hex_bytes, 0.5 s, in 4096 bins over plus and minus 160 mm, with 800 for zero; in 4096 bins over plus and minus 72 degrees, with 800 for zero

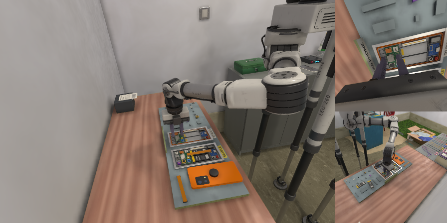R -11 501 612, 0 100 0, 99 0 12, 28. Base. Camera 544, -6 53 85, 99 11 0

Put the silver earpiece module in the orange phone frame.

B669A67AE8047FF886BED800800800
